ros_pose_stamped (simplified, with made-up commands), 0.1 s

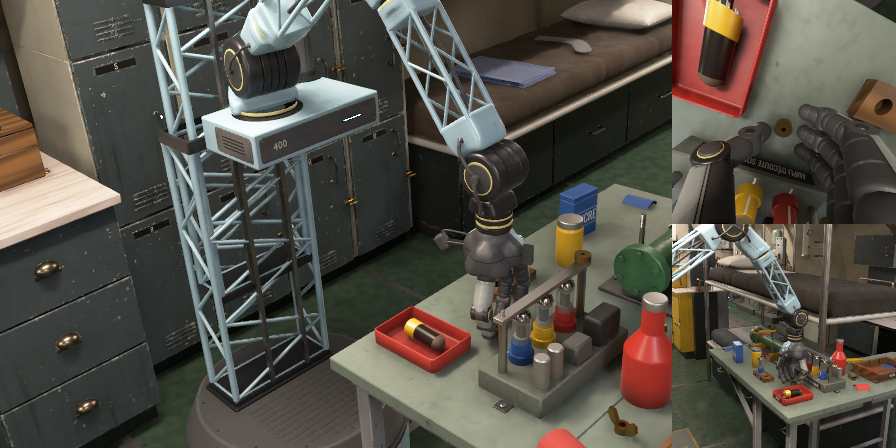R 747 -51 33, 0 0 -100, -34 94 0, 34, tips 0 -30 176, 30 27 178, 0 28 178, -30 27 178. Camera 1500 -961 826, -70 55 -45, 65 76 -9
pose: {position: {x: 0.7471, y: -0.0512, z: 0.0332}, orientation: {x: -0.171, y: 0.985, z: -0.001, w: 0.001}}
gripper: {position: 0.0342}
thumb: {thumb_x: 0.0000, thumb_y: -0.0297, thumb_z: 0.1762}
index: {index_x: 0.0303, index_y: 0.0271, index_z: 0.1783}
middle: {middle_x: 0.0000, middle_y: 0.0278, middle_z: 0.1778}
ring: {ring_x: -0.0303, ring_y: 0.0266, ring_z: 0.1777}

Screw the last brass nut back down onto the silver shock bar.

pose: {position: {x: 0.7466, y: -0.0514, z: 0.0243}, orientation: {x: -0.171, y: 0.985, z: -0.001, w: 0.001}}
gripper: {position: 0.0337}
thumb: {thumb_x: 0.0000, thumb_y: -0.0296, thumb_z: 0.1762}
index: {index_x: 0.0303, index_y: 0.0270, index_z: 0.1783}
middle: {middle_x: 0.0000, middle_y: 0.0279, middle_z: 0.1777}
ring: {ring_x: -0.0303, ring_y: 0.0268, ring_z: 0.1775}
